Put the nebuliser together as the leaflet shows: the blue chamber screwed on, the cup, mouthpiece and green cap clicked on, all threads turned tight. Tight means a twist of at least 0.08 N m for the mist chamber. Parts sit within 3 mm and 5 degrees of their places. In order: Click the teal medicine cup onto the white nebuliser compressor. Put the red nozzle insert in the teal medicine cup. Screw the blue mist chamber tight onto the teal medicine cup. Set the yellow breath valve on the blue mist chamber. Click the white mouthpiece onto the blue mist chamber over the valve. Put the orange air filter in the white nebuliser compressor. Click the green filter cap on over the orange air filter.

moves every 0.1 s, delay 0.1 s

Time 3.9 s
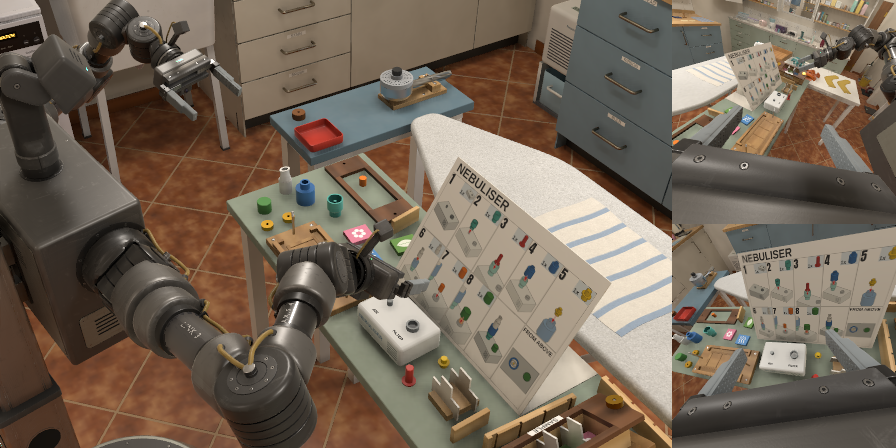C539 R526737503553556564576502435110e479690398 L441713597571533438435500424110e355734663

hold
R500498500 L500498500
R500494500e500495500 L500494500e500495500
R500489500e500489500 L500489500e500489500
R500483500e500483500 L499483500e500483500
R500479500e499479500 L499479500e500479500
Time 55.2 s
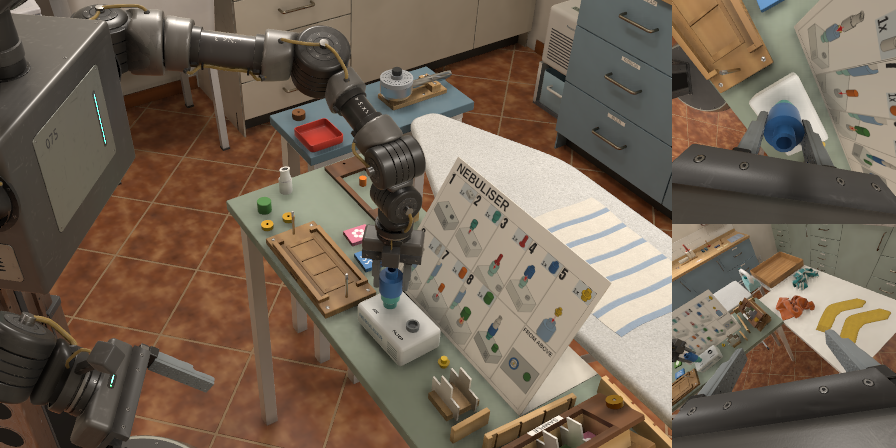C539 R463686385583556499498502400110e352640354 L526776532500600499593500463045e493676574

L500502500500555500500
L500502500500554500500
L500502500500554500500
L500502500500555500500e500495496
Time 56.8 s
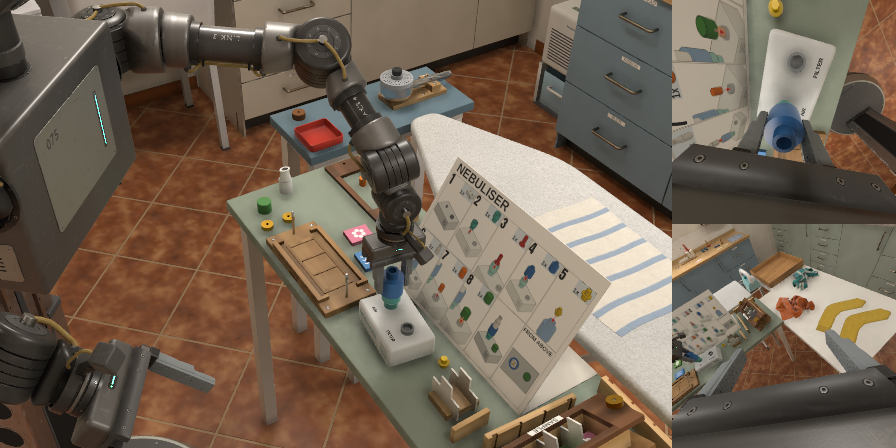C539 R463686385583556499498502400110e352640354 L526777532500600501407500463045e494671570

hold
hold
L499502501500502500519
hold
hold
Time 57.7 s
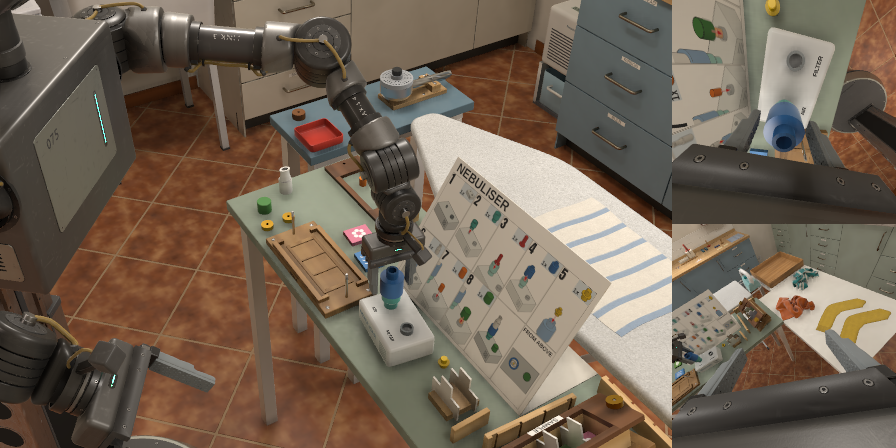C539 R463686385583556499498502400110e352640354 L526776532500600500406500465064e494671570

L500467499
L505469494497498499500
L513483484493495496500
L519502477489492494500
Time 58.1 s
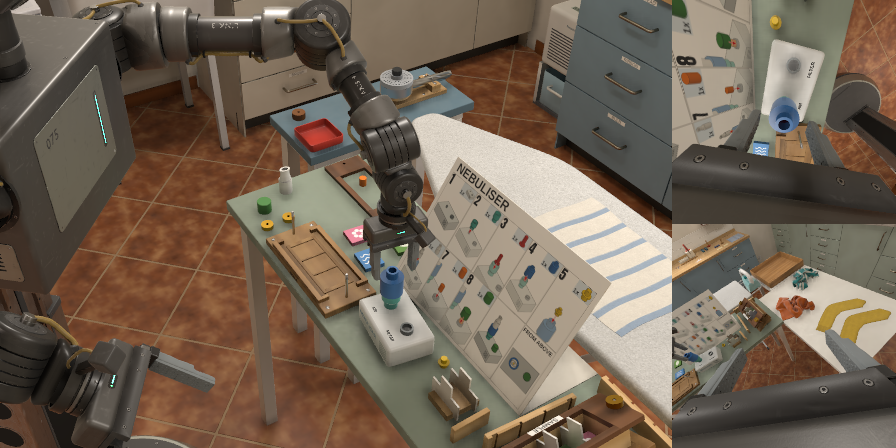C539 R463686385583556499498502400110e352640354 L527765530501600498407500463064e494663573

L523513473487490493500
L524517474486490493467
L522517475485490492500
L520516477485490491500
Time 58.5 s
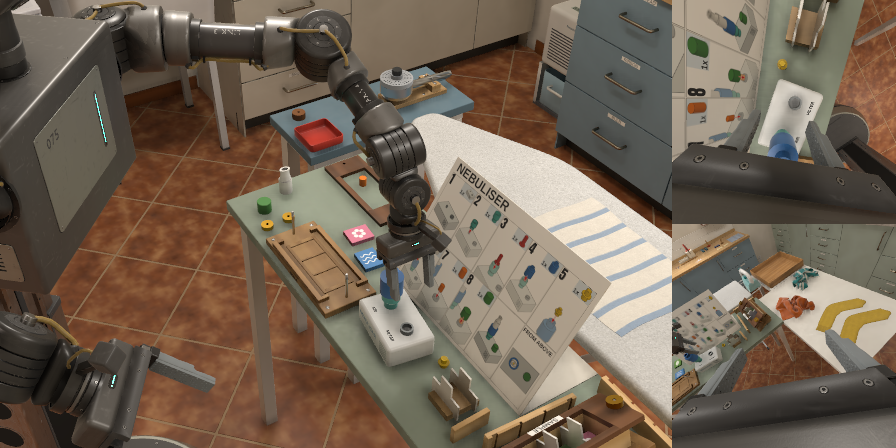C539 R463686385583556499498502400110e352640354 L536770520512597481413501451063e494669574

L518515479485490491500
L517518479487491492500
L519525478489492493500
L517526481492494494500
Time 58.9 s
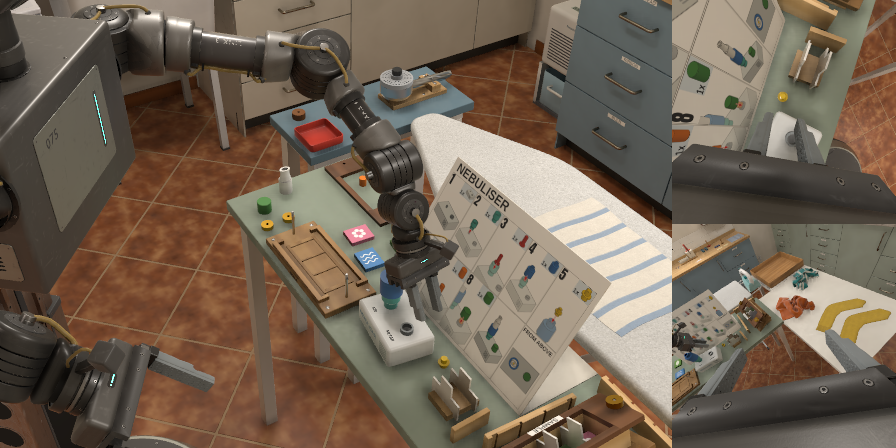C539 R463686385583556499498502400110e352640354 L545779510527589465421500439031e492683575

L511519488495496496500
L505511495497497497500
L501505499498499498500
hold
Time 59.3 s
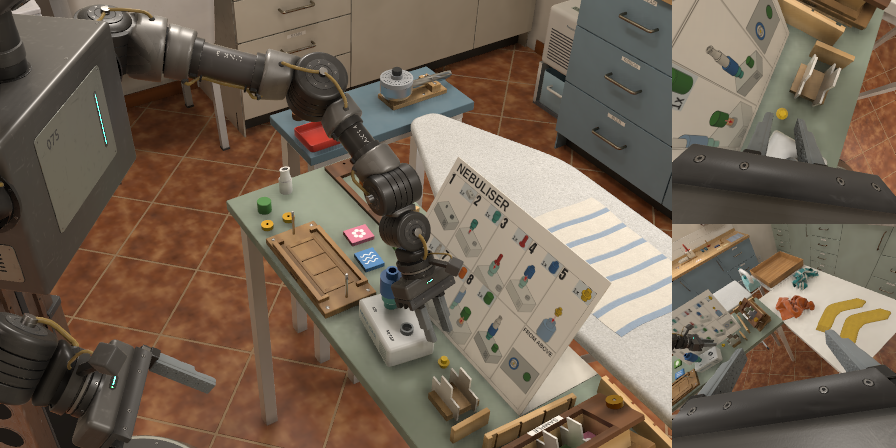C539 R463686385583556499498502400110e352640354 L548784507533586461423500436031e491690573

hold
L499501500
hold
hold
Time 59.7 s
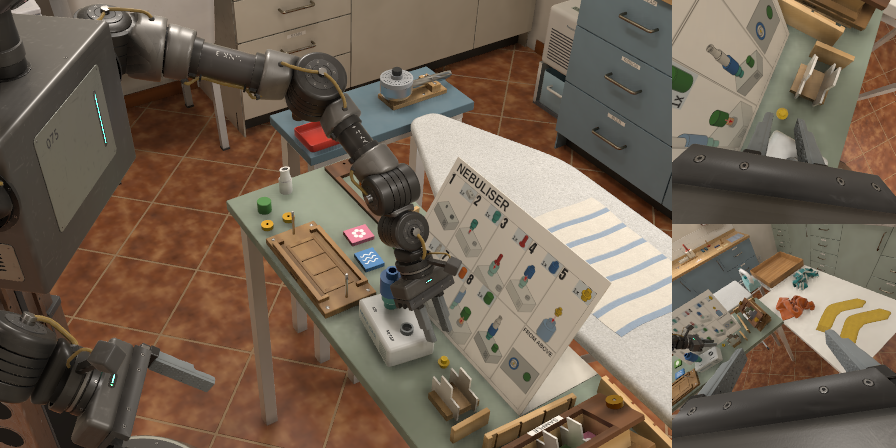C539 R463686385583556499498502400110e352640354 L548784507533586461423500436031e491690573

hold
hold
L501504499
L503510497
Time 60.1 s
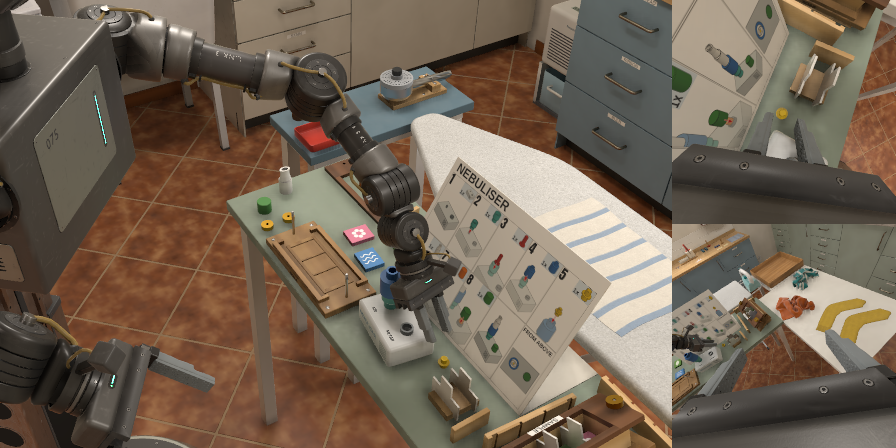C539 R463686385583556499498502400110e352640354 L548784507533586461423500436031e491690573

L505519493
L507523491
L506522491
L505518494
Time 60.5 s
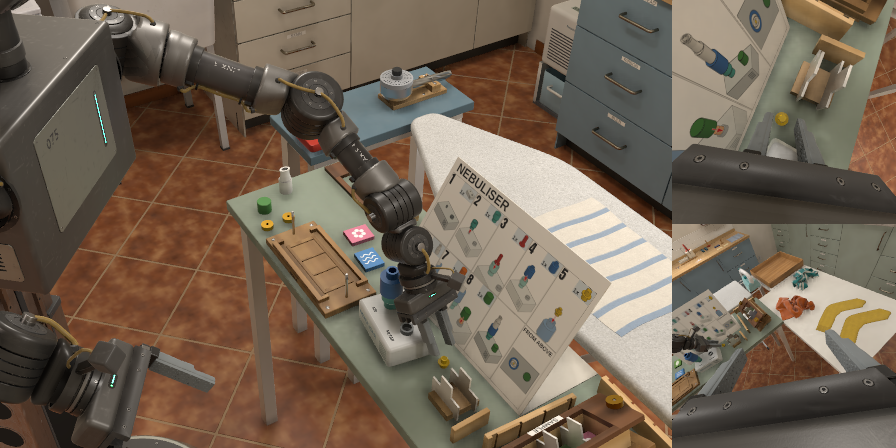C539 R463686385583556499498502400110e352640354 L550792504532586461423500436031e489695567

L503513496
L502509497
hold
hold
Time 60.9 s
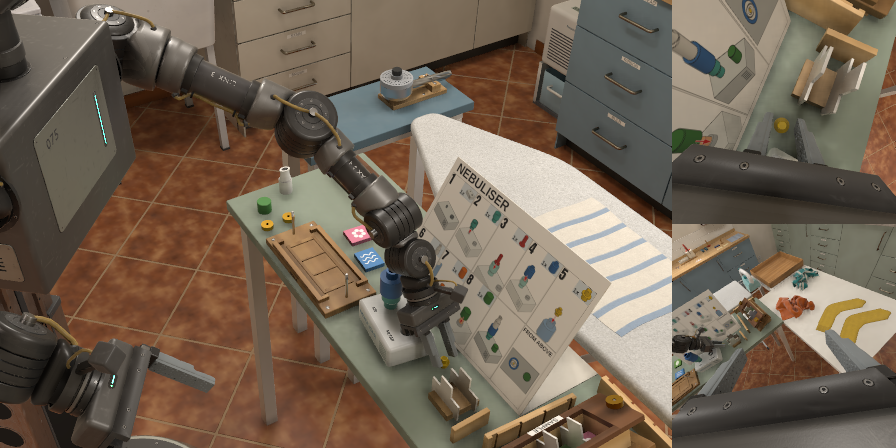C539 R463686385583556499498502400110e352640354 L551797502533586461423500436031e486701560

hold
L500500501500500500478
hold
hold
L500500500
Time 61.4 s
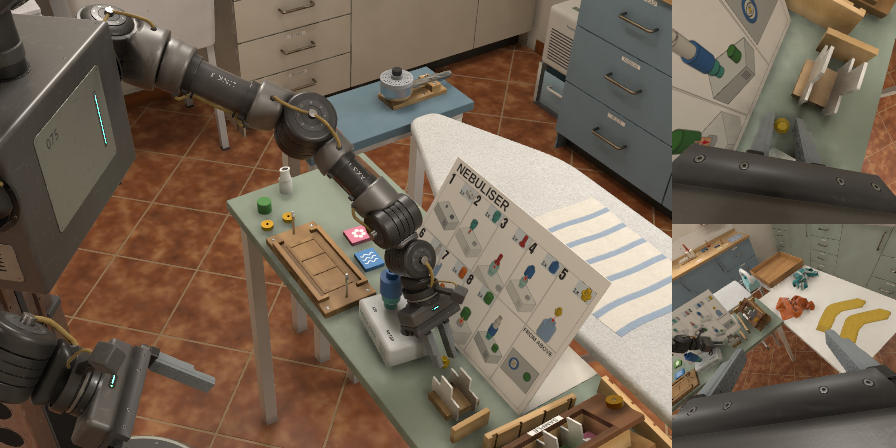C539 R463686385583556499498502400110e352640354 L551797502533586461423500436020e486701559

hold
hold
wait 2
L500495500
L500488500500499500500
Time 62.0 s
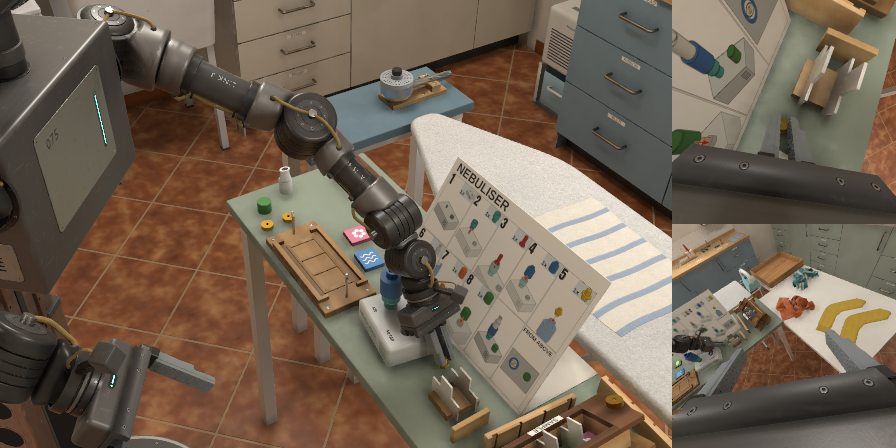C539 R463686385583556499498502400110e352640354 L551797502533586461423500436012e486701559

L501476500500497500500
L501465501500495500500
L500455502500493500500
L499449503500491500500
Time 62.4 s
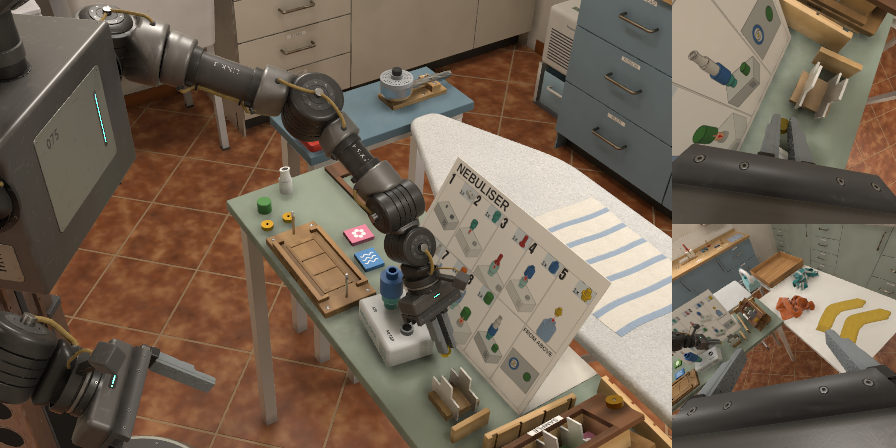C539 R463686385583556499498502400110e352640354 L551786502535586463427500432012e489695564

L496447506500489500500e510461521
L493447509500488500500
L487451515500488501500
L482457521500488501500
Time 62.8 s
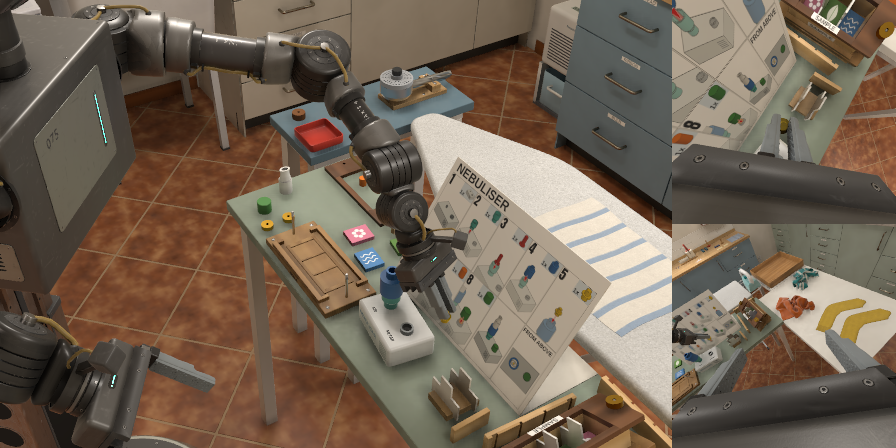C539 R463686385583556499498502400110e352640354 L549763506541586469440500420012e493676577

L475467530500488500500
L469479536500488500500
L465491540500487501500
L465498540500488501500
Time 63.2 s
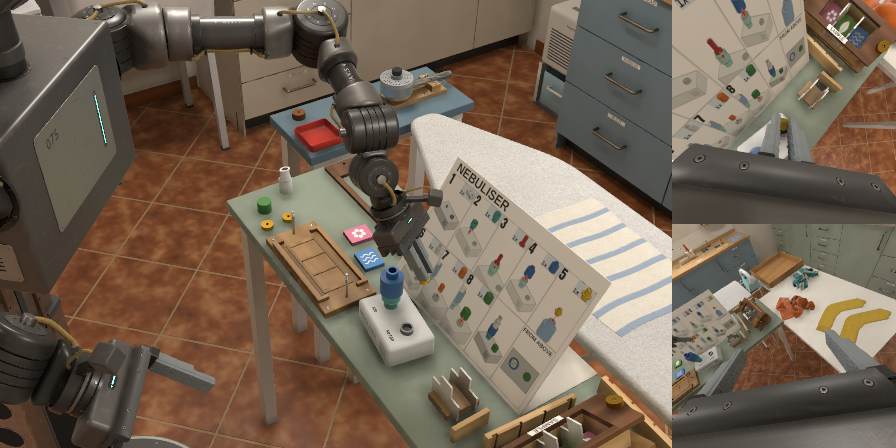C539 R463686385583556499498502400110e352640354 L537752519546586477454500411012e492669592

L466503537500490501500e492497529
L471506531500492501500
L480508521500495501500
L488509512501497501500
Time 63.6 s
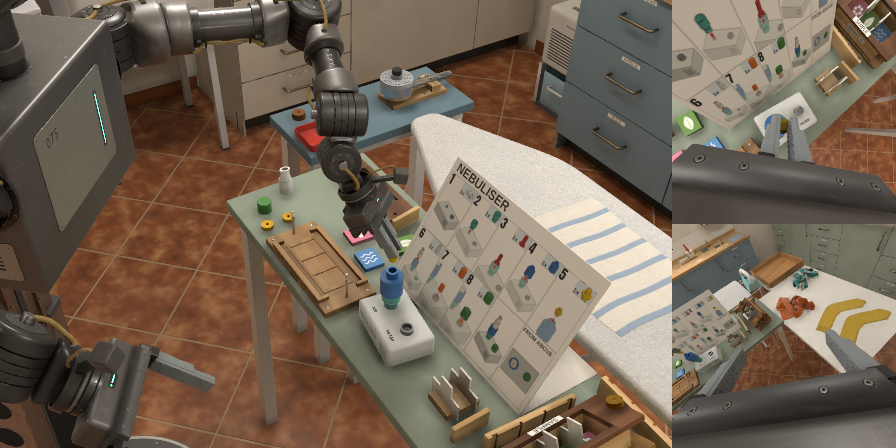C539 R463686385583556499498502400110e352640354 L526754532548586481465499406012e489669602

L495506505
L499503502
hold
hold
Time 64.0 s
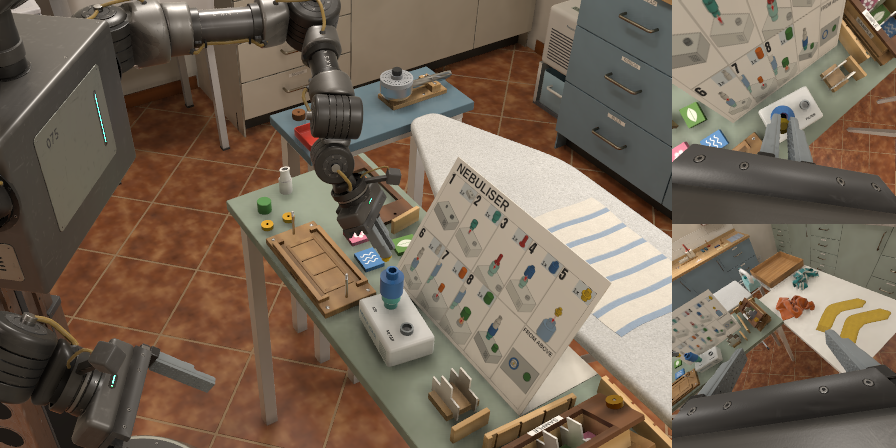C539 R463686385583556499498502400110e352640354 L524755533548586483466500406012e489670602

L499500500
hold
hold
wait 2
L503501498
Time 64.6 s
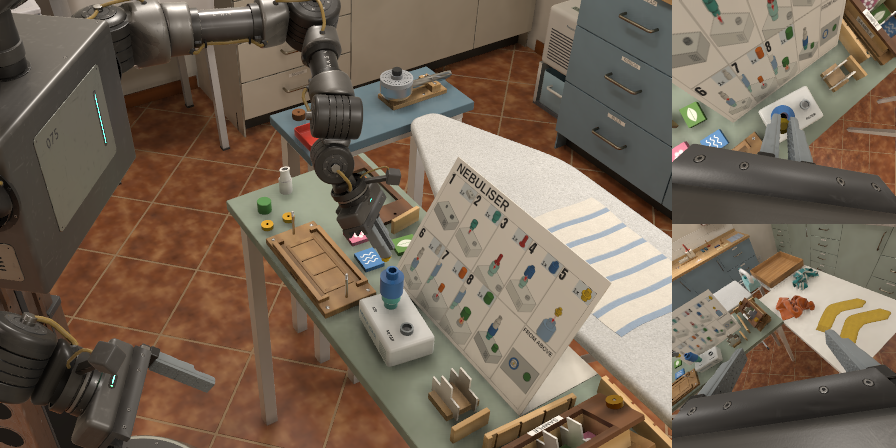C539 R463686385583556499498502400110e352640354 L524756533548586483466500406012e489670602

L506502497
L507505496
L507507496
L505508497
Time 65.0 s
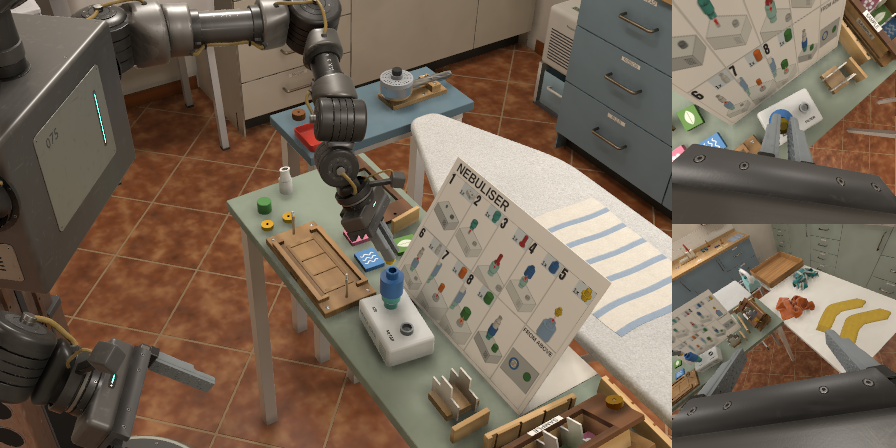C539 R463686385583556499498502400110e352640354 L526757532548586483466500406012e489671601

L502508498
L500507500
L500506500
L500507500
